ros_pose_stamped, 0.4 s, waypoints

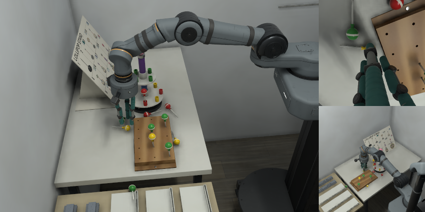R 730 54 60, 5 1 -100, -88 -47 -4, 30. Base. Camera 522 1007 906, 6 -77 -63, -100 -4 -4
pose: {position: {x: 0.7302, y: 0.0539, z: 0.0603}, orientation: {x: -0.857, y: 0.515, z: -0.017, w: 0.015}}
gripper: {position: 0.0303}
base: {forward: 0.0000, left: 0.0000, turn_left: 0.000}

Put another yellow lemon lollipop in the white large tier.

pose: {position: {x: 0.7330, y: 0.0532, z: 0.0177}, orientation: {x: -0.856, y: 0.517, z: -0.016, w: 0.012}}
base: {forward: 0.0000, left: -0.0001, turn_left: 0.000}
